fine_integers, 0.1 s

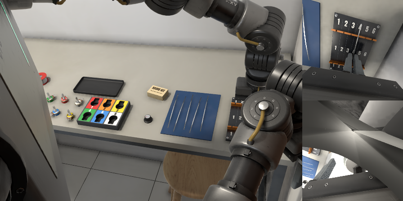R 527 -22 115, 0 0 -100, 0 -100 0, 110. L 624 176 32, 0 0 -100, 78 -63 0, 6. Camera 180 -326 682, 22 72 -66, 92 -38 -12
52699,-2204,11503,31411,3,-4,11000,62367,17567,3203,-28360,-13508,52,619

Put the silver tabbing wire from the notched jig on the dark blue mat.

52701,-2214,11499,31414,2,-2,11000,62397,17432,2882,-28360,-13503,49,813
